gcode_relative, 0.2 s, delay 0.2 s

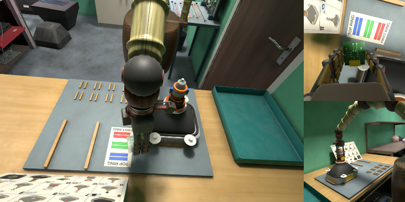R 794 67 913, 0 0 -100, -93 -37 0, 56. Base. Camera 1040 96 1400, -66 -1 -75, -13 99 10

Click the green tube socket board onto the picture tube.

G91 G1 X-19.4 Y-13.9 Z41.8 A-0.1 B0.0 C7.5 S48.6
